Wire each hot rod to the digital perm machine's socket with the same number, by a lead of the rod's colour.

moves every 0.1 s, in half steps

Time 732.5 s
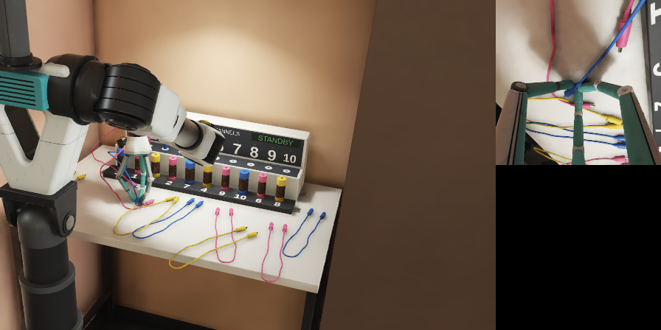C525 R433713625506597475592505539005t500485697i503504695m495503697e484638570

R504466496500500496500e521466514
R500456496e523458518
R496458496t500519494i482487491m523485488e517462517
Rt500517495i484488492m522486489
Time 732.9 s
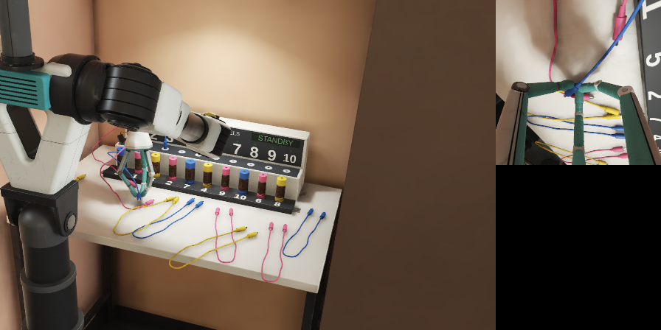C525 R434708625507597475592503539005t500485697i503504696m495504697e488633572

hold
Rt500518494
hold
hold
R496476498512504497500e524482500
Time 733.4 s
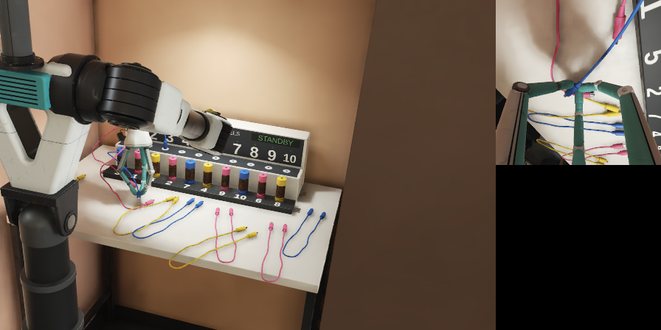C525 R434707625507597475592503539005t500485697i503504696m495504698e488631572

R497450494529506492500e549466496
R495408490556512485500e574458484
R493378487576516480500e572466476
R478366498596520480500t500520493i481487490m523484488e548488476
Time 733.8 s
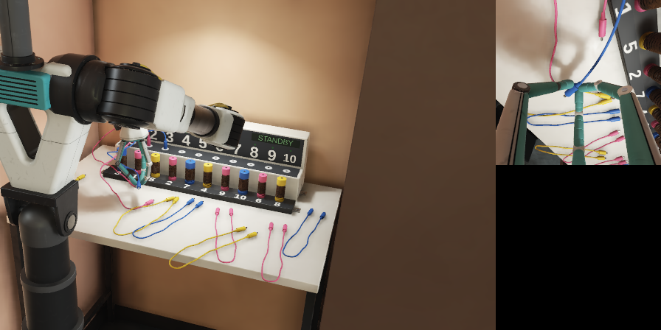C525 R434695625514599500594487533005t500485697i503504696m495504698e498626570

R460372519608522483500t500524491i476484487m528482484e511510487
R438398549615522490500t500527489i473482484m532480481e474526502
R417426577617520496500e442534515
R405452600614516500500e417564507
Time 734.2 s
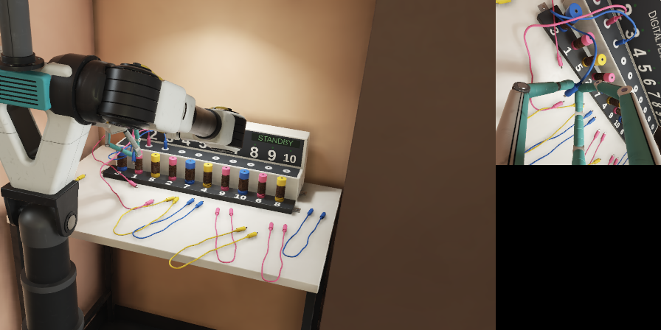C525 R427675636524579556595468505005t500485697i503504696m495504698e496628570

R400470612612510502500e401598485
R415492607598504502500e407614462
R433508597582500503500e415624435
R461526581556498501500e434602432
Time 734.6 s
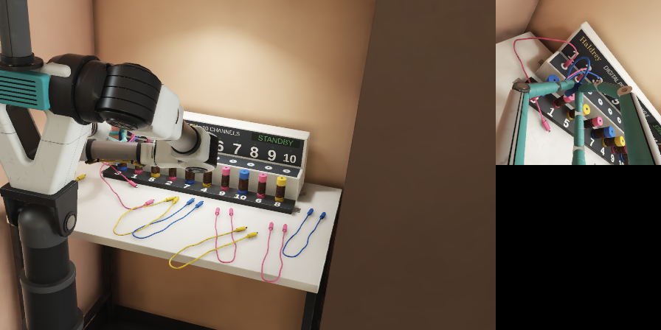C525 R414669654527541587595473484005t500486697i503504696m495504698e480645566

R484540569e450572446
R498542552e471540467
R505534537e483522483
R504522520t500521493i480486489m525483486e493512489
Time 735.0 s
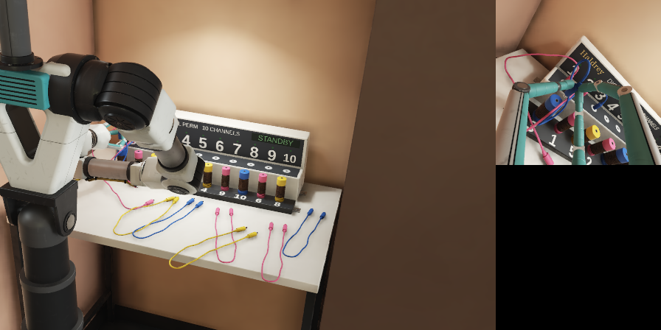C525 R411674667526525593595477480005t500486697i503504696m495504698e473655559

Rt500518494i483488491m521485488
Rm521485489
hold
hold
R498506500
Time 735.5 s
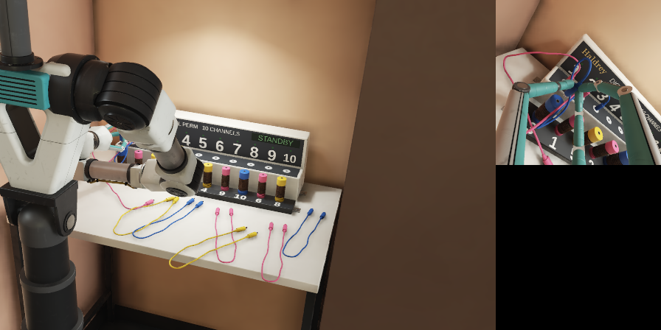C525 R412676668526525593595477480005t500485697i503504696m495504698e472655558

R496512500e493512489
R496522500e488520481
R496526500e486524477
R496528498e486522479
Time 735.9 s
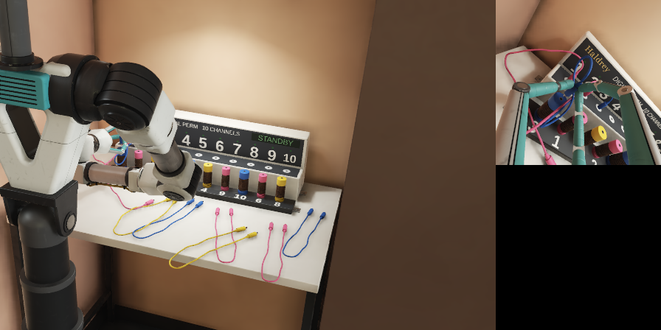C525 R412678668526525593595477480005t500485697i503504696m495504698e471658556

R496526498e488518479
R498520498e488518481
R498516498498500500500t500520493i481487490m523484487e490516481
Rt500523492i477485488m526482485e493512487
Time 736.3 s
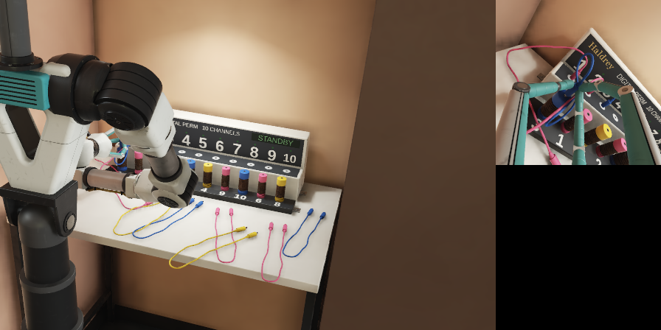C525 R412682668526524593595477480005t500485697i504505696m495504698e468661552

Rt500525490i473483485m529480483
Rt500526489i471482483m530478481
R500508500
Rt500526490
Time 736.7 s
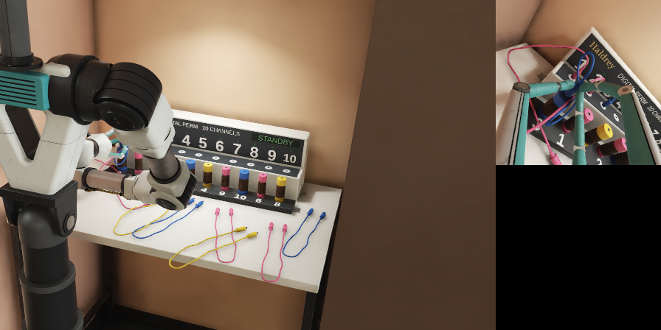C525 R411682668526525593595477480005t500486697i504505696m496505697e468662552

Ri472482484
R500510498t500533485i463477476m538473474
R504514498t500535484i461475474m540472472e499508488
R504518496i461475473m540472471e496514482
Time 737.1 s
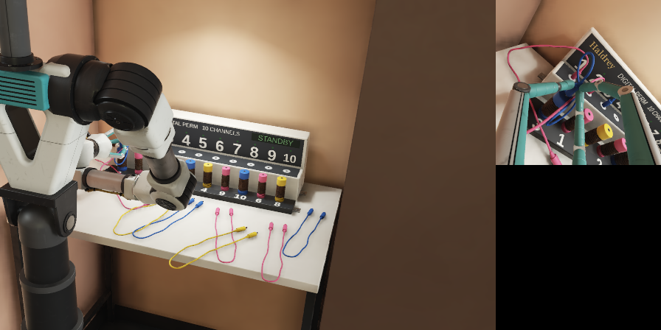C525 R412682668526525593595477480004t500486697i504505696m496505697e468662551

R504522496e492516477
R502524498e492516479
R502524500e490516479
R502524498498500498500e492514481
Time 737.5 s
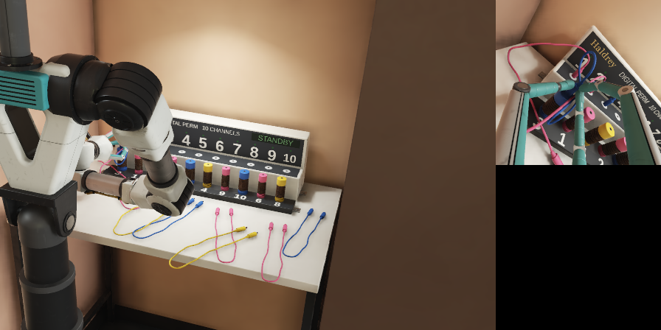C525 R412684668526524594595477480004t500486697i504505696m496505697e466664548

Ri462476475m540471471
Ri462475474m541473471
hold
hold
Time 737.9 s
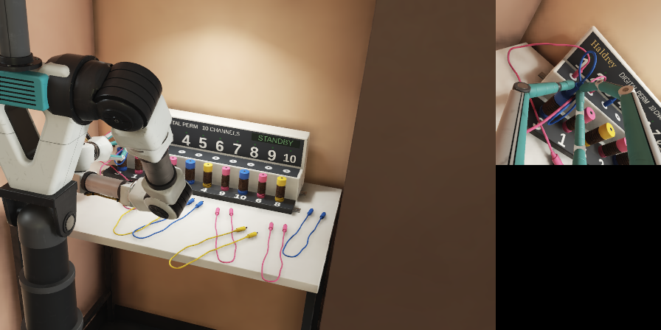C525 R412684668525523594595477480005t500487697i504505696m497505697e465665547

R502508498t500532485i464476477m537475474e495508488
R502496498t500524490i473482485m528481483e490514481
R502494498t500508497i491494496m510493495e490514481
Rt500499500i501500500m501500500
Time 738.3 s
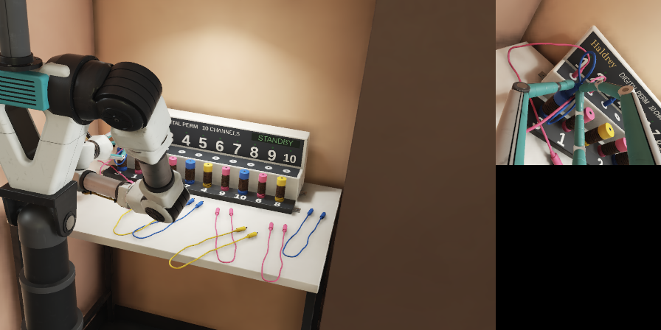C525 R412683668525525593595477480006t500485697i504505696m495505698e464667545

R502496496i502501500m500501500
Rt500499500i502501500m500501500
Rm500501499
hold
R497494492
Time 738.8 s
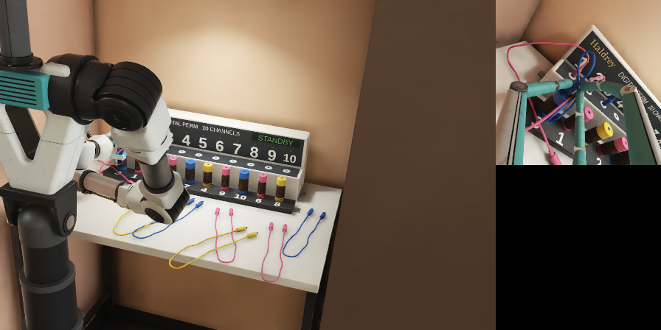C525 R412683668526525593595476480011t500482697i507506696m495507697e464667544

R493490483t500501499i501501500m499501500e492510481
R489482467e483520464
R484476450e478528450
R481472436t500498501i505502501m495502501e484528448
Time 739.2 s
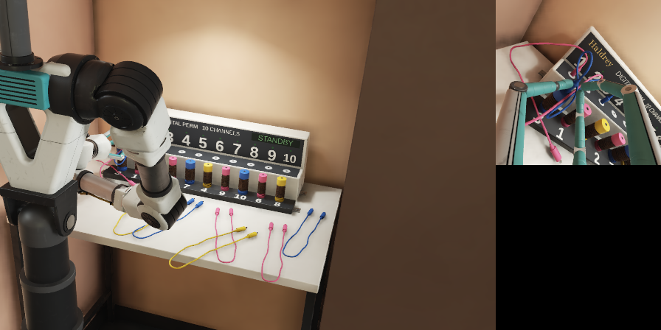C525 R411681664526525593595476480012t500483696i507507696m494507698e462670540

R482474428494500497500t500498502i507502502m491503501e490522455
R493486441469500483500t500498502i507502502m491502501e484510481
R506502458438498469500i505501502m494501501e467496513
R516518479411490458500t500500501e456480550
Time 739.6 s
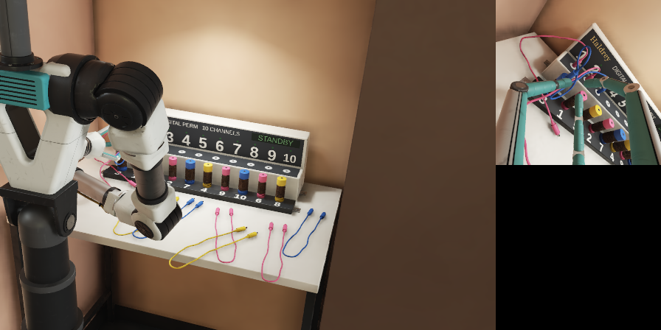C525 R411679653528536589593467485024t500481699i515509699m484510699e459672535

R521534492393480455500t500500501e451464576
R526542498385470458500i501500500e456450593
R528544500384462466500e459438603
R528546500384454476500m499500500e469424608
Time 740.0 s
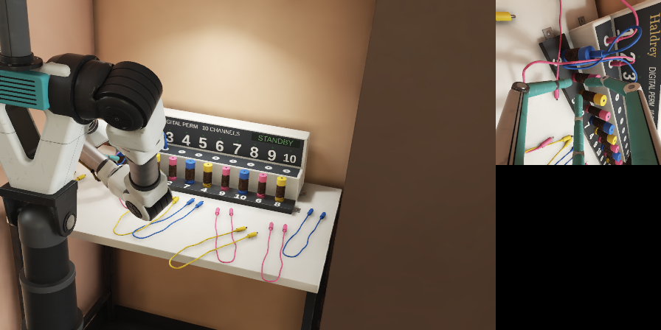C525 R416689651532576557581447525026t500481700i517510699m484510699e452665549

R528550502387452484500e479414609
R524554502408458494500e484426587
R518560500436470500500e489448557
R510554497464484503500
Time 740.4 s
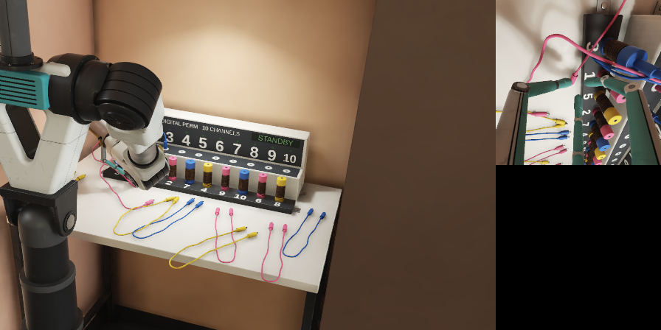C525 R420698649529594519567466566027t500481700i517510699m483510699e448653564

R504542494
R500524498
R498512498
hold
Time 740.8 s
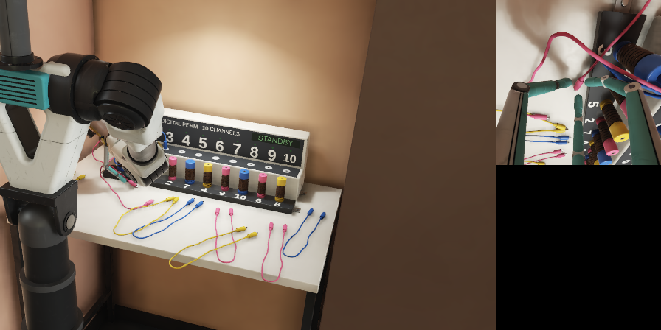C525 R421705648527596509564475572027t500481700i517510699m483510699e448652565

hold
hold
hold
R504500498504488502500t500501500i499500500m501499500
R510504497507472507500t500505499i495497499m505497499
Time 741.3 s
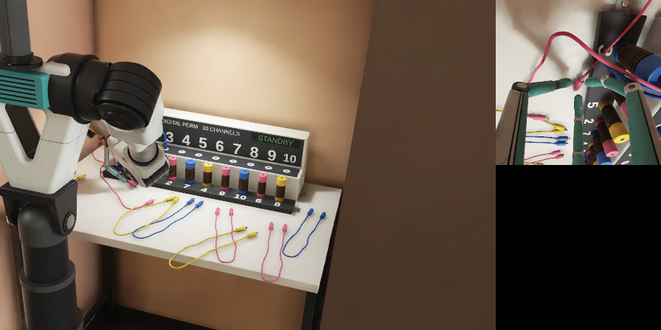C525 R421706648526596511562474574025t500481700i516509699m483509699e449653564

R523510494513448511500t500501500i499500500m501500500
R529514492519432514500t500499500
R525522492515444509500
R514524495
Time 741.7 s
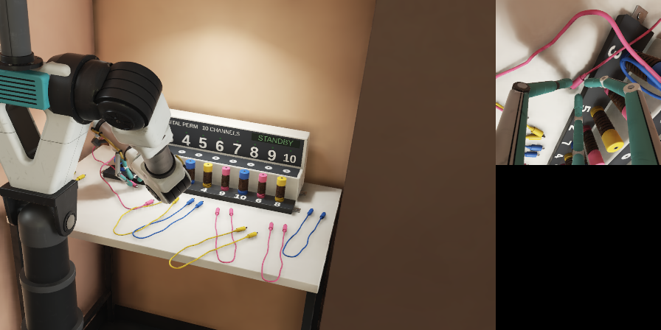C525 R425709648514595526537470588024t500481699i515509699m484509699e463659556

R502522498
R496516500
R495508494496500502500e506498503
R495504490492500503500
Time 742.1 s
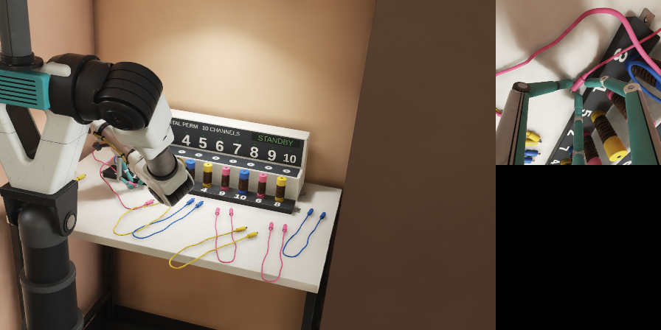C525 R425711648513595527535470589023t500483699i515510699m484509699e465660555

R495504484482500504500
R496504480475500506500t500497501
R492504473471500508500i501499500
R493504469473500508500t500495502
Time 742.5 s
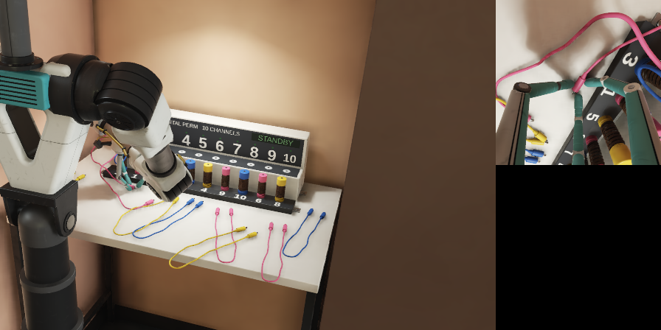C525 R424712644509599514536484592022t500485698i516509699m484509699e464658557

R491504465475500506500t500494502
R491504465480500504500t500493502
R493504467486500503500t500493502
R494502473t500493502
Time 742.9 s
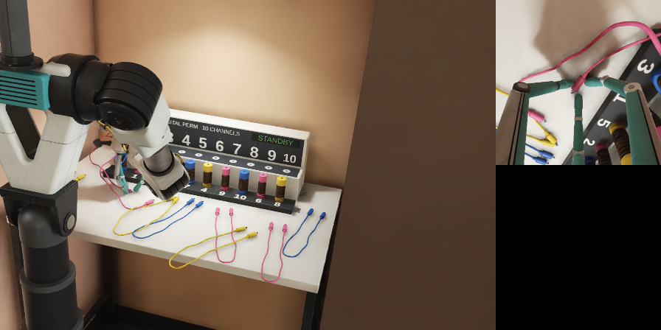C525 R423712638506600503536495593024t500483699i516509699m484509699e462658558

R496492482t500493502
R497484494496504498500i499500500
R493474509487522491500
R488470523477542484500i502502500m497501500
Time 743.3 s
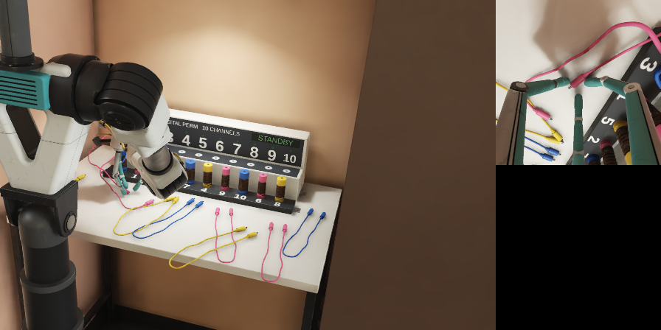C525 R423710638508600498542498591028t500477701i516509699m484510699e461657559

R482474525472552478500t500501499
R482484521474550476500t500503498i501500500m499500500
R487490511483534483500t500503499
hold
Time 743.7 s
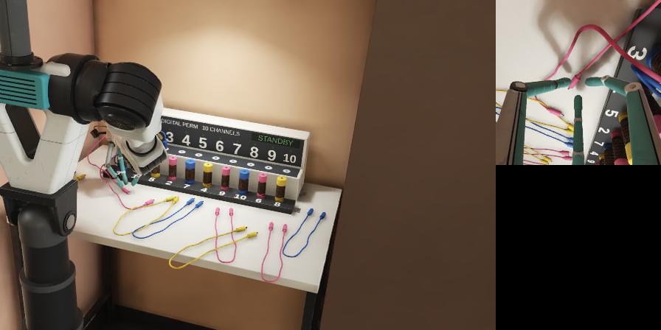C525 R421707640517597482563504578028t500479699i518510699m482510699e446647570

R498496500498506496500
hold
hold
hold
R497506492500504500500
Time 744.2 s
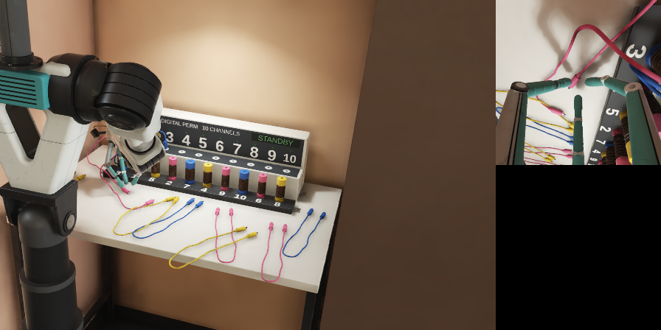C525 R421707640518596480565503576028t500480700i517510699m482510699e445645571

R495516488500510500500
R495534488
R497544492
R499542494
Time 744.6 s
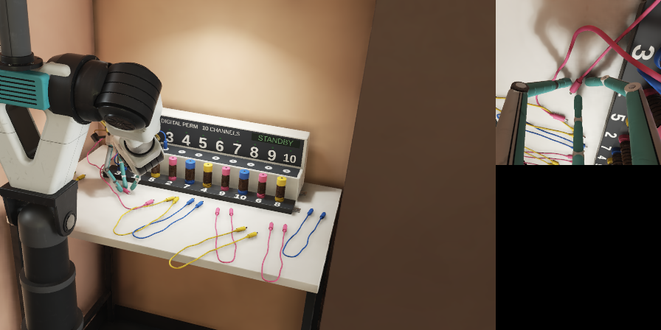C525 R420711639517596480568503573027t500480700i516509698m482510699e444647569

R498534496t500503500i500500501m502499500
R501530492t500505500i502500503m504498500
hold
Ri503499504m504498501
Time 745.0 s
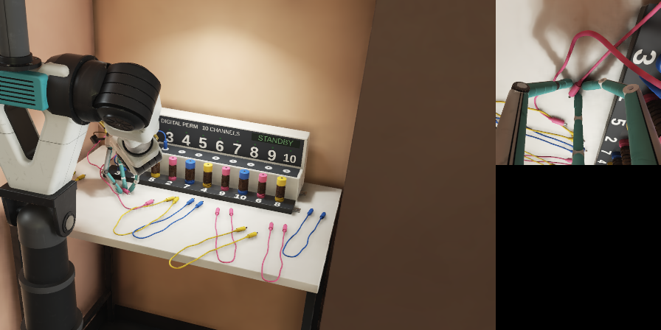C525 R419712639516597480568503573018t500482699i509508696m485508699e444647570

Rt500503501m504498501
Ri503499503m504498500
R504528494i502499503m505497500
Rt500504501m505497500
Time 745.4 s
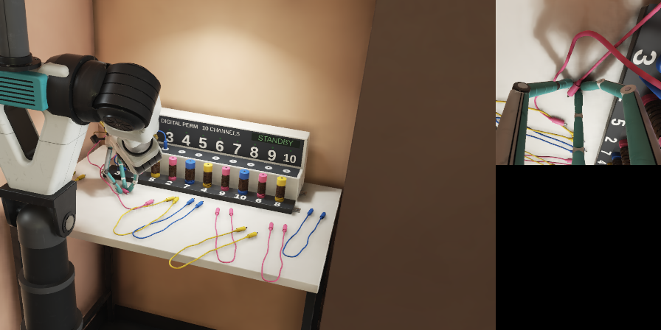C525 R419712639516597480568504573013t500483699i507506697m490506700e444646570

Rt500499501i506501503m501499500
Rt500510497i494494498m513492494
Rt500521492i481487490m526484485
Rt500530488i471481484m535479479
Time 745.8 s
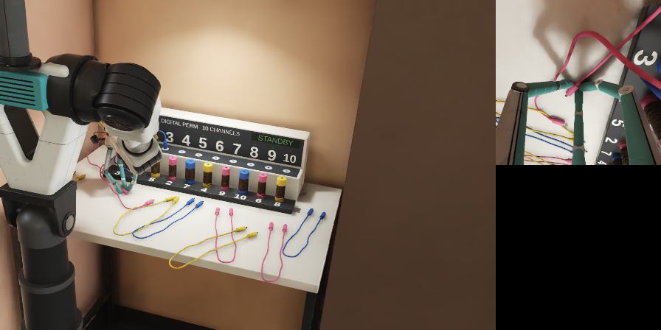C525 R419713639516597479568504573007t500483698i504505696m495504698e443646570

Rt500529489
Rm531481482
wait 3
R506516499
R506506499
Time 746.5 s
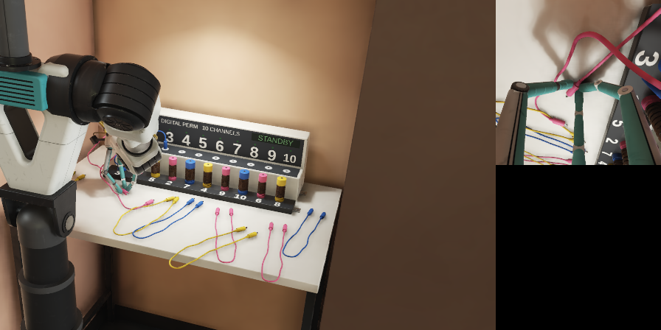C525 R419713638516597479568504573005t500484697i503504696m496504697e443646570

R506486499e514502497
R506468497e518500502
R502458496t500527490e525492508
R498460496t500520494i482486491m523484488e527486512
